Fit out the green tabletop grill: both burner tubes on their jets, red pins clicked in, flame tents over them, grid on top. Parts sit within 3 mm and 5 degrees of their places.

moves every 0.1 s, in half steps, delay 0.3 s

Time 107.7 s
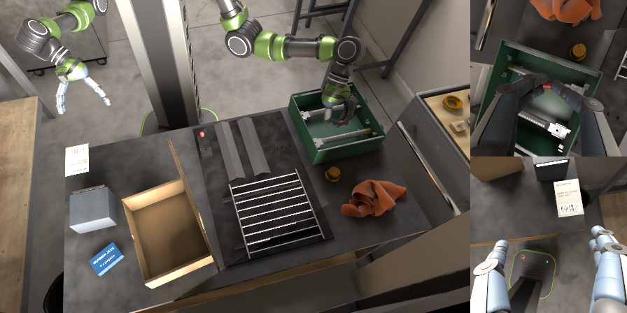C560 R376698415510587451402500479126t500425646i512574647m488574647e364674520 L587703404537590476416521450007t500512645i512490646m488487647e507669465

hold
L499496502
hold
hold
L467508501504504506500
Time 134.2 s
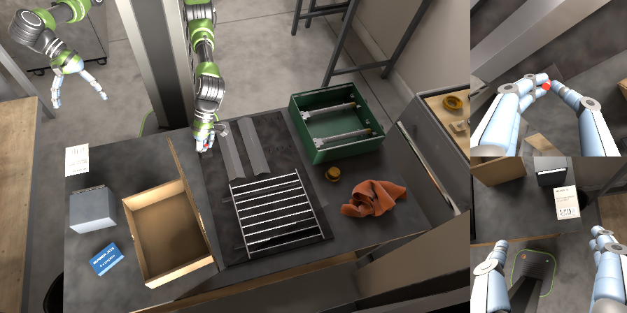C560 R376691415511587451402500479126t500425646i512574647m488574647e364666521 L476730397500600500463500407002t500510645i512491647m488490647e467670498

L635458510501486498500
L636456512501486498500
L636456512501486498500
L636456512501484498500
L637458511501484498500
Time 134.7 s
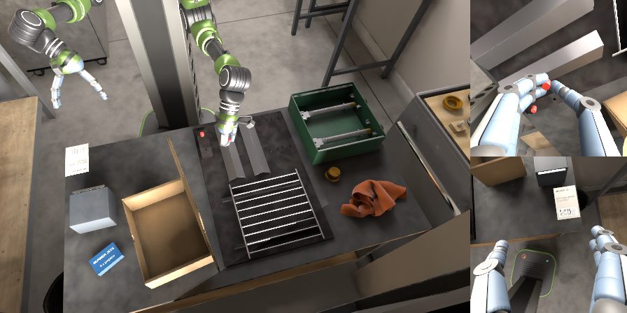C560 R376691415511587451402500479126t500425646i512574647m488574647e364666521 L497722397499600500470500404002t500510645i512491647m488490647e466671493

L638458509501484498500
L636460508502484501500i500511495m500511495
L637462506502484501500
L639466505502484501500
L639474505501484498500
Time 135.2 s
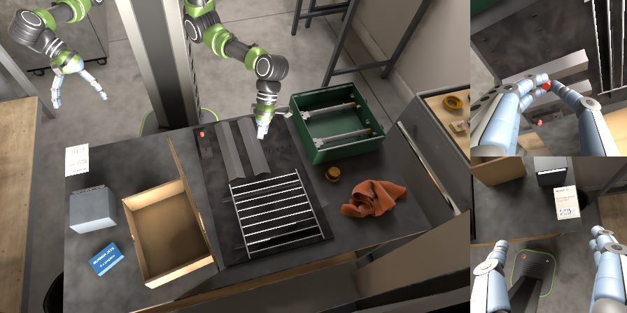C560 R376691415511587451402500479126t500425646i512574647m488574647e364666521 L526713399500600500481500402002t500510645i512491647m488490647e472671482

L641482506501484498500
L640488508501484498500
L638492509499484497500
L619502512499486497500
L595518512499488497500
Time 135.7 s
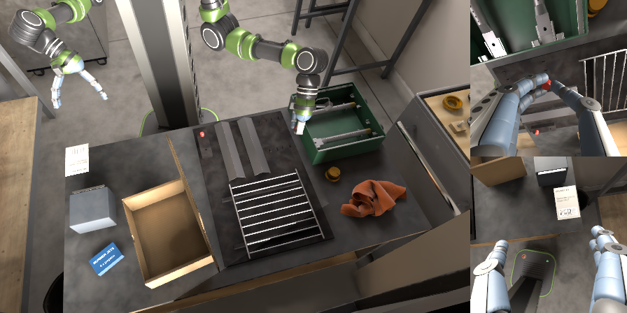C560 R376691415510587451402500479126t500425646i512574647m488574647e364666521 L554708400499600501493501400002t500510645i512491647m488491647e488668470

L559536510
L527548507
L507540505
hold
hold
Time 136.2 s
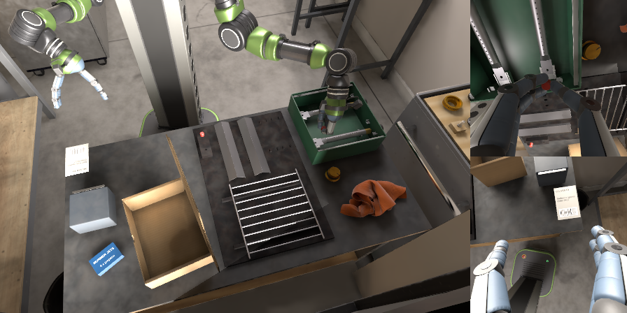C560 R376691415510587451402500479126t500425646i512574647m488574647e364666521 L576711401499600500501500400002t500510645i512491647m488491647e502663464

hold
hold
hold
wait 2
L497496501
hold
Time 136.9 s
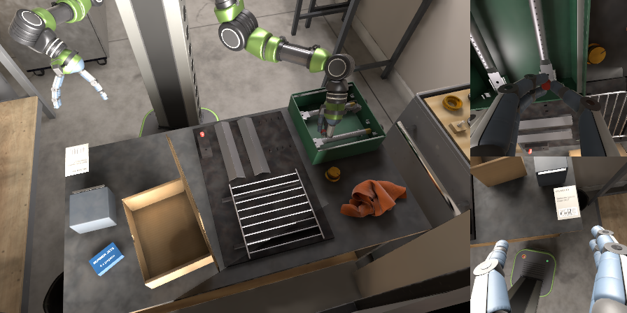C560 R376691415510587451402500479126t500425646i512574647m488574647e364666521 L576716402500600500501500400002t500510645i512491647m488491647e502663464

L497496501
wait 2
L488518502
L480538500
L478554501
L485552500
L493540501
L497528501
L497516503
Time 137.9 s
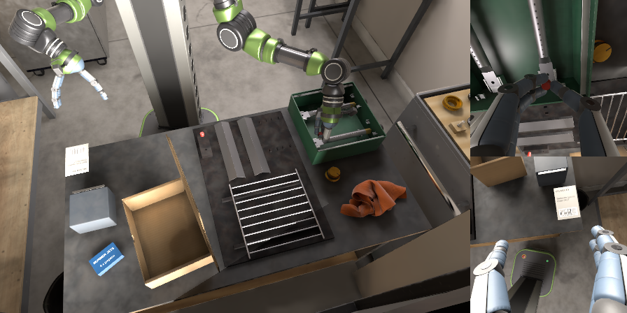C560 R376691415510587451402500479126t500425646i512574647m488574647e364666521 L574721401500600500501500400002t500510645i512491647m488491647e501664465

L499510502
L497508503
L499506502
hold
hold
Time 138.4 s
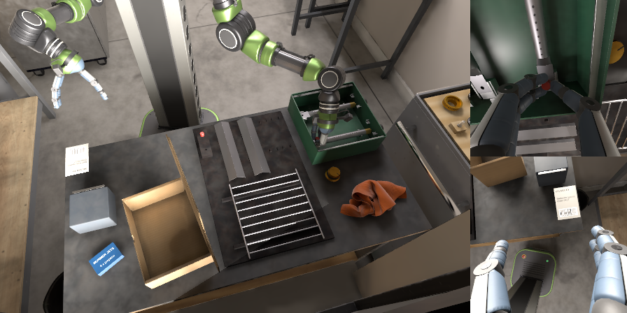C560 R376691415510587451402500479126t500425646i512574647m488574647e364666521 L573727401500600500501500400002t500510645i512491647m488491647e500664465

hold
L497500501
L496498498
L496500498
L498502499
L497506501
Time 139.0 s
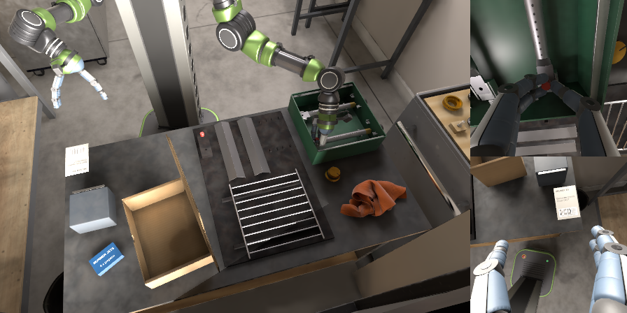C560 R376691415510587451402500479126t500425646i512574647m488574647e364666521 L573728401500600500501500400002t500510645i512491646m488491646e501664465

L497510501
L497512501
L497514501
hold
hold
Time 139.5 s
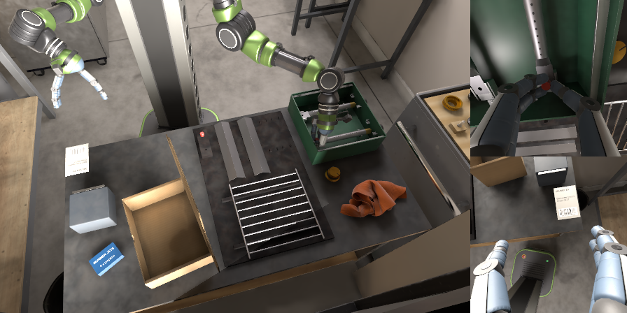C560 R376691415510587451402500479126t500425646i512574647m488574647e364666521 L573728401500600500501500400002t500510645i512491646m488491646e501664465

hold
hold
L497500503t500494498i500506498m500505499
L497496503t500499500i500501500m500501500
Lt500502500i500499500m500499500
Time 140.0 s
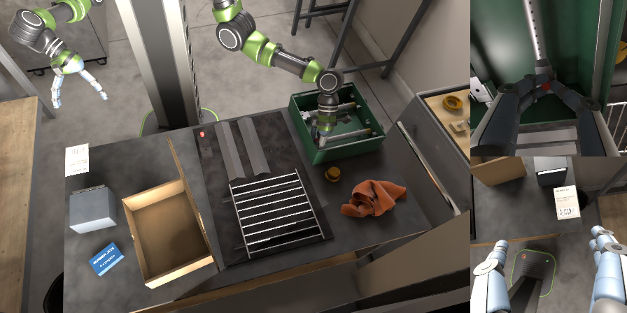C560 R376691415510587451402500479126t500425646i512574647m488574647e364666521 L573729401500600500501500400001t500510645i512491646m488491646e501664465

L499492502t500503500i500497500m500497500
L499484502t500504499i500496499m500496499
L498472504t500505500i500495500m500495500
L498466504i500495500m500495500
L497468507503500499500i500497500
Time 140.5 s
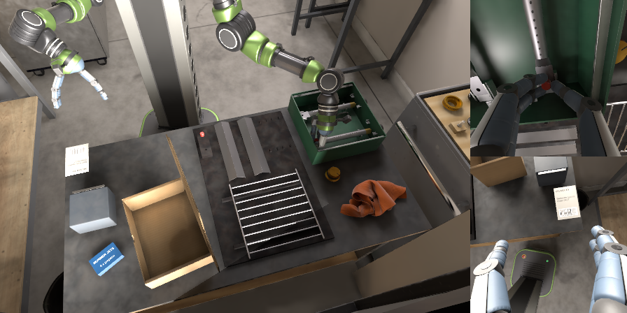C560 R376691415510587451402500479126t500425646i512574647m488574647e364666521 L573729401500600500501500400005t500512645i512490647m488489647e500664465

L497478516509500499500m500499500
L500488526515500500500
L499496528515500500500
L500498522513500501500
L498504514
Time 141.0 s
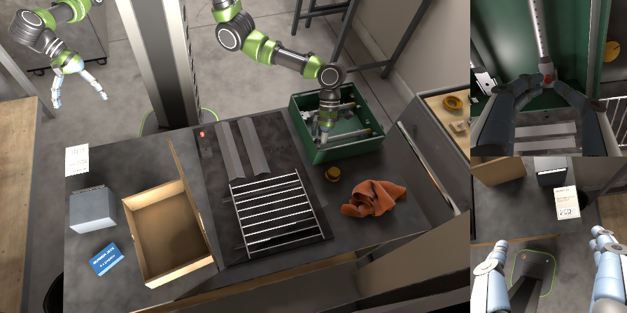C560 R376691415510587451402500479126t500425646i512574647m488574647e364666521 L573724402500600502501502400016t500517645i512484646m488483647e500664465

L499508508
L498512504
L500512500
L498512499
L498514499
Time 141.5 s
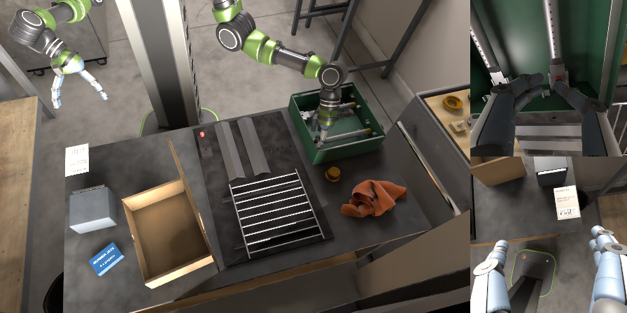C560 R376691415510587451402500479126t500425646i512574647m488574647e364666521 L573724406499600510501510400016t500517645i512484646m488484647e500664465

L497518501
L498520499t500504502
L498522499t500506503
L498524499t500509504
Lt500511505
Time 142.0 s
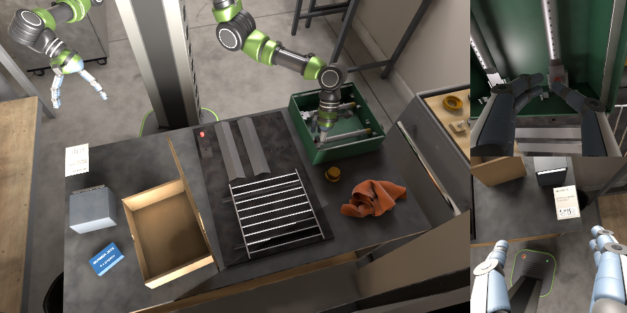C560 R376691415511587451402500479126t500425646i512574647m488574647e364665521 L573726406500600509501509400011t500512643i512484646m488484647e501664464

Lt500514505
Lt500516506
Lt500517506
Lt500519506
Lt500521507
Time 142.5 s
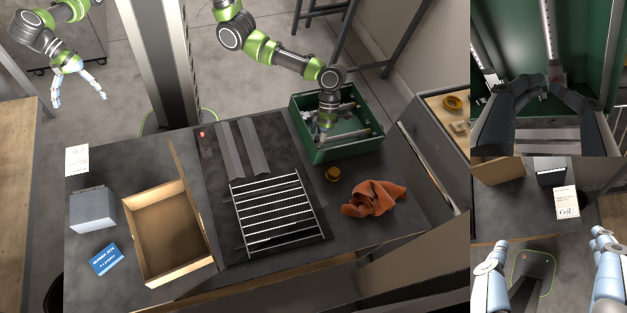C560 R375691416511587451402500479126t500425646i512574647m488574647e364665521 L573726405500600509501509400008t500509642i512484646m488484647e501663464

Lt500522507
L498522499t500521506
L499522497t500519505
Lt500519505
L499522497t500520505
hold
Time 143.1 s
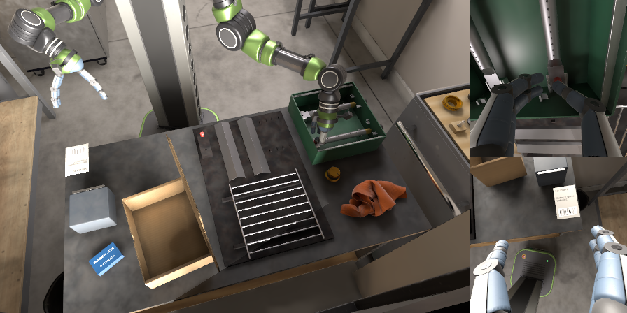C560 R375691416511587451402500479126t500425646i512574647m488574647e364666521 L573727405500600509501509400014t500515645i512484646m488484647e501664464

Lt500521505
hold
Lt500522506
Lt500523506
Lt500526505i500498500m500498500
L498512499
L499502502t500527505
L498496504t500526504
L498492499498500499500t500516502
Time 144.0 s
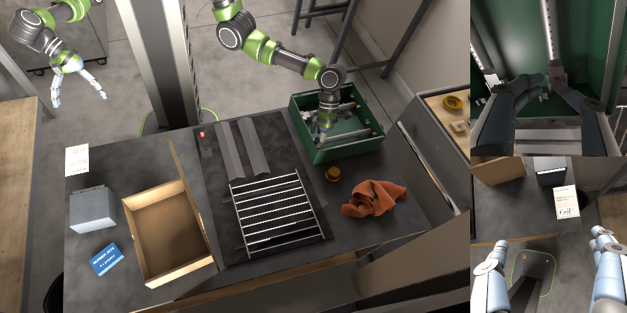C560 R375691416511587451402500479126t500425646i512574647m488574647e364666521 L573727405500600509501509400015t500515645i512483646m488483647e501663464

L499488487489500500500t500488498
L497496477481500498500t500480496
L496508479483500499500t500481496
L499518487
L500522496
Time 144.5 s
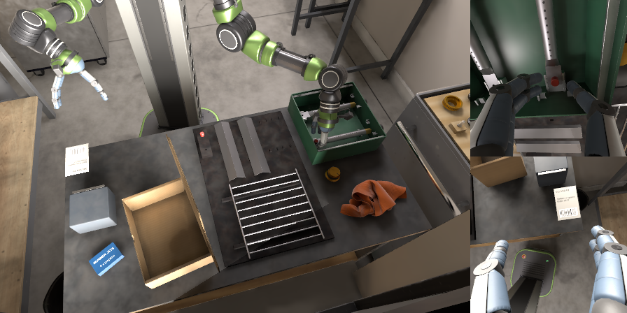C560 R376691415510587451402500479126t500425646i512574647m488574647e364666521 L574726404500600506501506400035t500534649i512482646m488482647e500664464

L498520499
hold
L497504501
hold
hold
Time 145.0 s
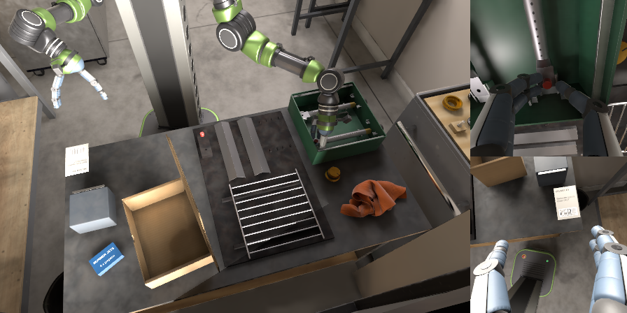C560 R376691415510587451402500479126t500425646i512574647m488574647e364666521 L573729401500600500501500400021t500520645i512482646m488482647e501664465

hold
Lt500496500i500503500m500505500
Lt500495500i500504500
Lt500495500m500505500
Lt500495500i500504500m500506500
Lt500495500i500504500m500505500
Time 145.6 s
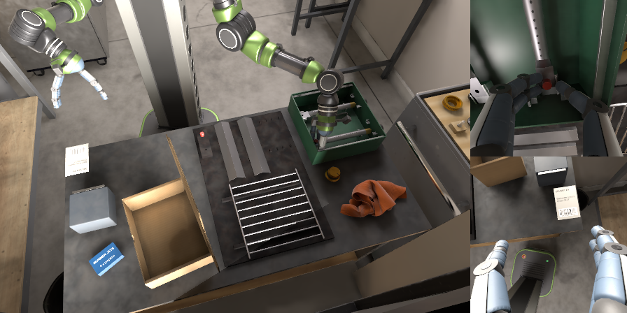C560 R376691415510587451402500479126t500425646i512574647m488574647e364666521 L573730401500600500501500400019t500519645i512482646m488482647e501664465

Lt500495500i500504500m500506500
Lt500500499i500504500m500500499
Lt500501499i500504500
Li500502500
Lt500495499i500501500m500505499
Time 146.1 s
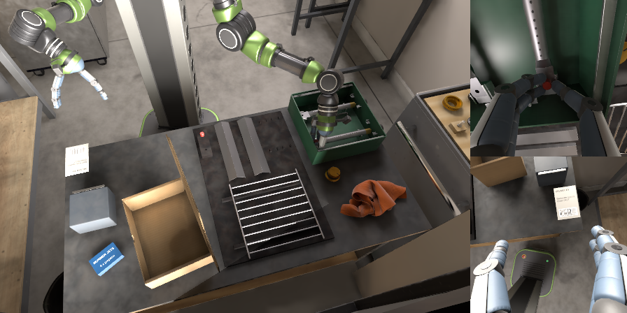C560 R376691415510587451402500479126t500425646i512574647m488574647e364666521 L573730401500600500501500400007t500513646i512488646m488489647e501664465

Lt500492498i500503498m500508498
hold
Li500504498
L499494502
hold
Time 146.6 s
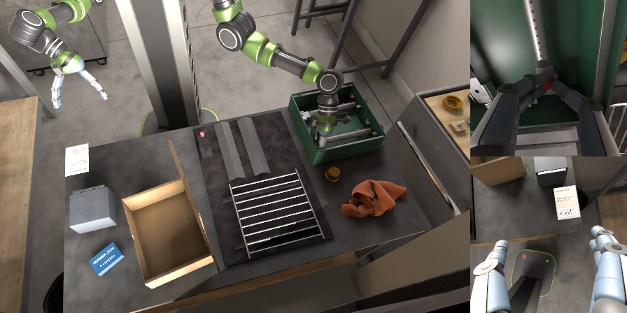C560 R376691415510587451402500479126t500425646i512574647m488574647e364666521 L573730401500600500501500400005t500512645i512490646m488490647e501664465

L499492502i500503499
Lt500493498
Lt500493497i500504498m500508497
Lt500492497
Lt500492496i500505498m500509497
hold
Lt500496498i500502499m500504498
L499496502t500500501i500499500m500500499
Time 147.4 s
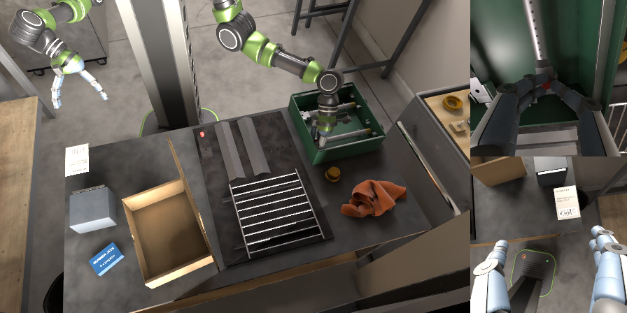C560 R376691415510587451402500479126t500425646i512574647m488574647e364666521 L573730401500600500501500400004t500511645i512491646m488490647e501664465

Lt500502500i500498500m500498500
Lt500503500i500497500m500497500
Lt500504500i500496500m500496500
Lt500506500i500493500m500493499
Lm500494499
Lm500496500
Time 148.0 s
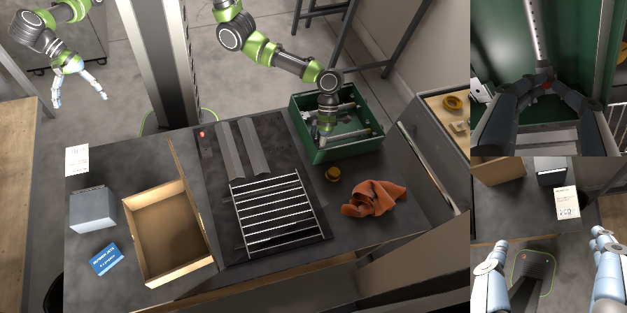C560 R376691415510587451402500479126t500425646i512574647m488574647e364666521 L573729401500600500501500400009t500513645i512488646m488487647e501664465

L497498503m500499500
hold
L497496503
L497494503
L499474502
L499438502
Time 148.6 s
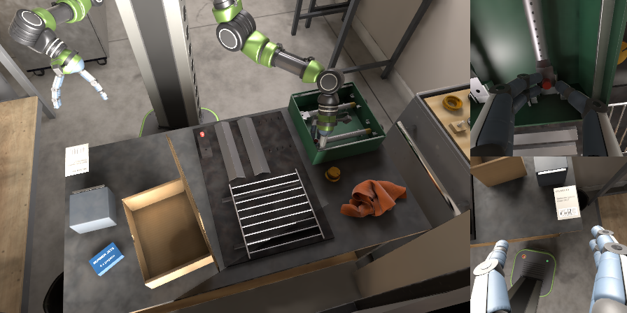C560 R376691415510587451402500479126t500425646i512574647m488574647e364666521 L573729401500600500501500400020t500519646i512482646m488481647e501664465

L483412499497500497500
L453408497494504493500
L415426496490508487500
L382446495487510484500
L362464498486512481500
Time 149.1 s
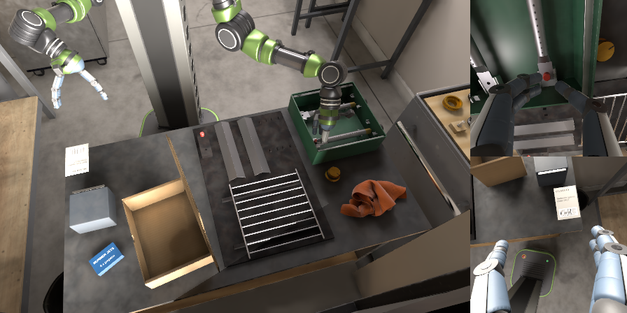C560 R376691415510587451402500479126t500425646i512574647m488574647e364666521 L573720401501600500501500400020t500519646i512482646m488481647e500664465

L350476499486512481500
L350484501487512484500
L350494501491512485500
L351504502496512490500
L352514500503512493500
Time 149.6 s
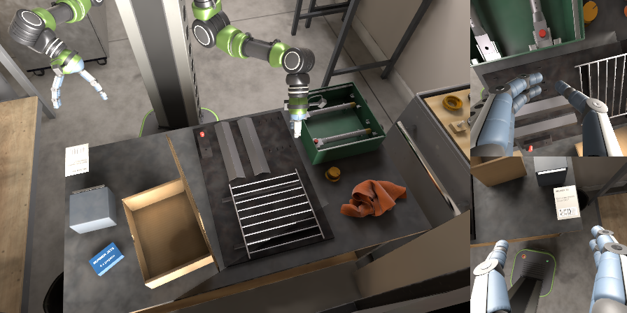C560 R376691415510587451402500479126t500425646i512574647m488574647e364666521 L548710400513599491493491401020t500519646i512482646m488481647e480670476

L354520501508510497500
L354520501513510501500
L354520505517510505500
L355518510521510507500
L358520522519508510500
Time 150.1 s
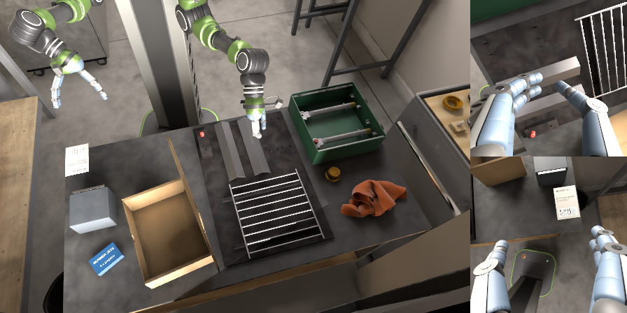C560 R376691415510587451402500479126t500425646i512574647m488574647e364666521 L518712400519598490485493401020t500519646i512482646m488481647e464671493

L361522534514508513500
L368524550506508516500
L374524566503510519500
L386522573498510521500
L402520571498510521500
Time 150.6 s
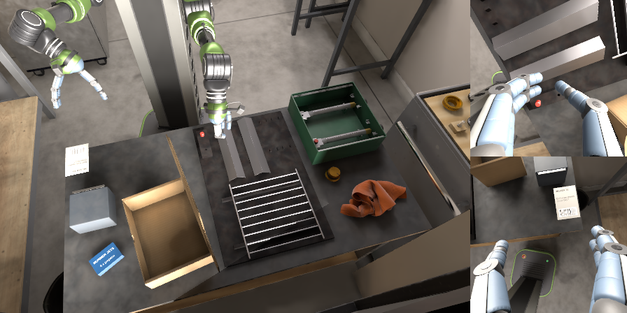C560 R376691415510587451402500479126t500425646i512574647m488574647e364666521 L488717403513599501479504402020t500519646i512482646m488481647e465669503

L429514554
L461508531501504509500
L484504513
hold
hold
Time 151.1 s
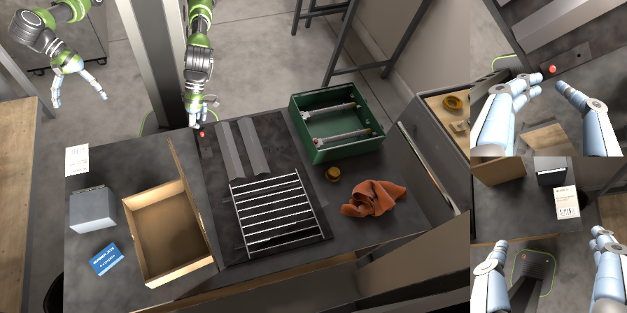C560 R376691415511587451402500479126t500425646i512574647m488574647e364666521 L467721416502600500472500404020t500519646i512482646m488481647e469665519

hold
hold
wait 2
L500502500
hold
hold
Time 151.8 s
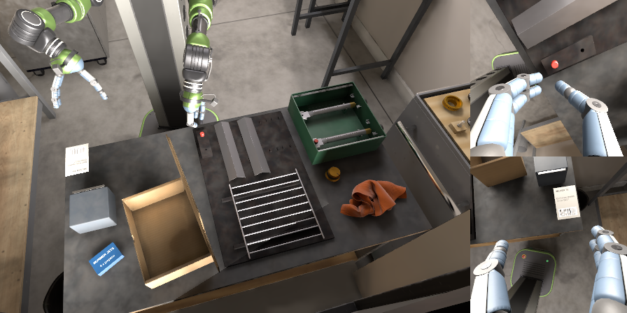C560 R376691415510587451402500479126t500425646i512574647m488574647e364666521 L466721417500600500472501404020t500519646i512482646m488481647e469664520

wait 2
L510522487
L519546476
L523562471
L518562477
L510554487
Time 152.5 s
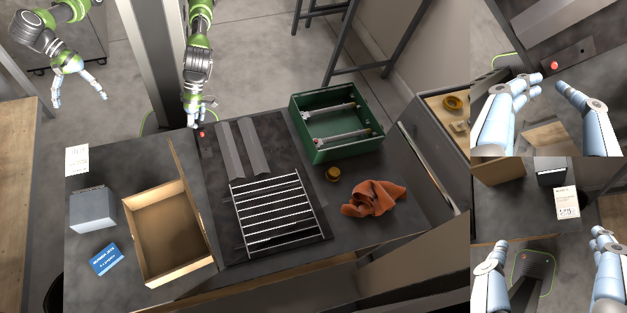C560 R376691415510587451402500479126t500425646i512574647m488574647e364666521 L467723416500600500472501404020t500519646i512482646m488481647e469664520

L504546495
L502530501
L500514500497500501500
hold
hold
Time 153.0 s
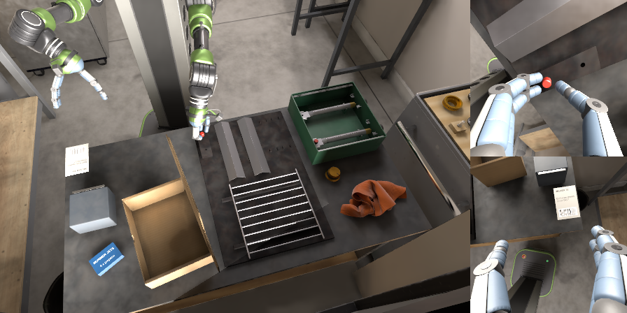C560 R376691415510587451402500479126t500425646i512574647m488574647e364666521 L470735412500600501472501404020t500519646i512482646m488481647e468666514

L500500500500500500500t500501500
hold
Lt500495500i500504500m500505500
Lt500496500
Lt500495500m500505500
Lt500495500i500504500m500505500
Li500504500m500505500
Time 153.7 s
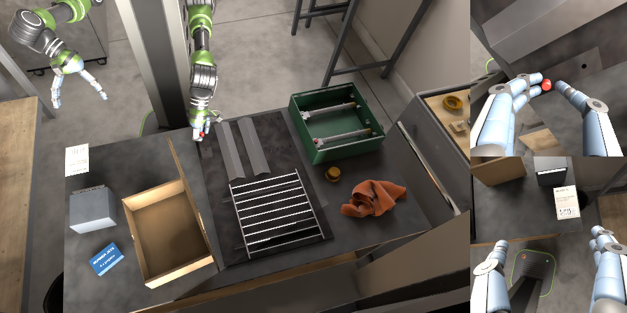C560 R376691415510587451402500479126t500425646i512574647m488574647e364666521 L470736412500600500472500404019t500518645i512482646m488482647e467666514

Lt500495500m500505500
Lt500500501i500504501m500500499
Lt500501500i500504501
Lt500496498i500502499m500504498
Lt500491496i500504497m500509497
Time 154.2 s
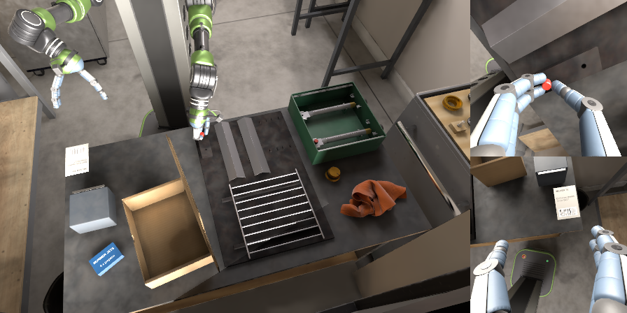C560 R376691415510587451402500479126t500425646i512574647m488574647e364666521 L470736412500600500472500404007t500512646i512488646m488488647e467666514

Lt500486494i500507496m500511497
Lt500489495i500506497m500509497
Lm500509497
Lt500491496
Lm500510496
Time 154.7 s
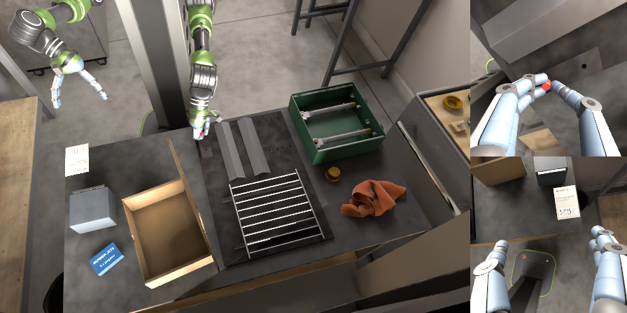C560 R376691415510587451402500479126t500425646i512574647m488574647e364666521 L470736412500600500472500404003t500510645i512490646m488489646e467666514

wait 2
L499482502t500490496i500507497m500511496
L502466501
L516452494503498497500
L537450485508496497500
L569448475513492495500
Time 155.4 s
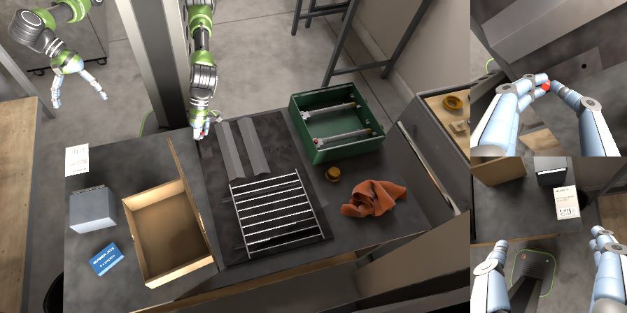C560 R376691415510587451402500479126t500425646i512574647m488574647e364666521 L470735412500600500472500404003t500509644i512490646m488489646e467666514

L598446470518490494500
L621446478516488494500
L630446490513488495500
L634450512503488497500
L634454527496488500500
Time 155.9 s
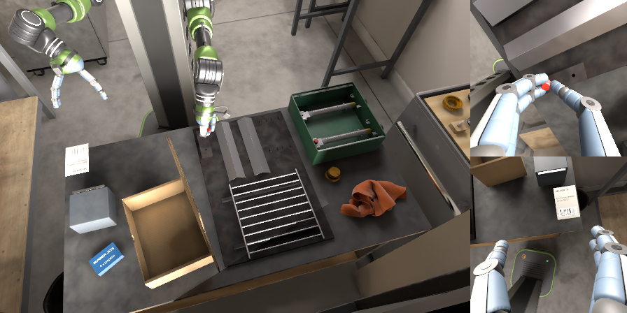C560 R376691415511587451402500479126t500425646i512574647m488574647e364666521 L479725409502600506475506403003t500509645i512490645m488489646e465668508

L633460539490488502500
L633464544488488502500
L635466547489488500500
L635468547491488501500
L635470547495488502500
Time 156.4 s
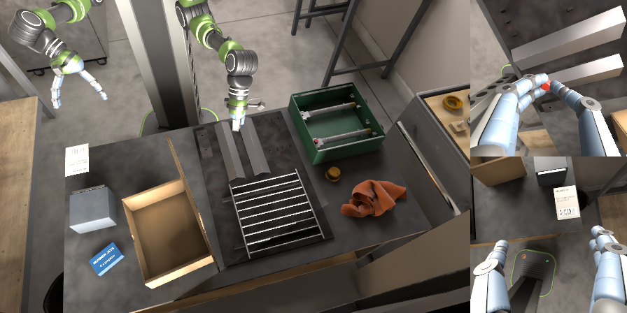C560 R376691415511587451402500479126t500425646i512574647m488574647e364666521 L506715410502600508484508402003t500509645i512490645m488489646e463670496

L634474548497490501500
L634480548498490499500
L634486548498490499500
L635490551498490499500
L630494553498490499500
